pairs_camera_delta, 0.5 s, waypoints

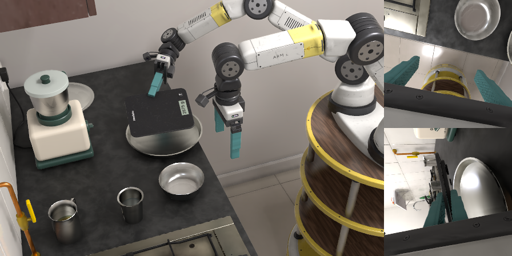R -141 -116 1794, -27 82 -50, -4 51 86, 14. L 99 35 1436, 4 77 63, -30 -60 74, 110. Camera 1160, -3 -77 -63

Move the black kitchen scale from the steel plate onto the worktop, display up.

R: position x=-21 y=-85 z=+90 rotation rx=+0.5 ry=+27.0 rz=+22.2 grip=-13 | L: position x=+0 y=+0 z=+0 rotation rx=+0.0 ry=-0.1 rz=+0.1
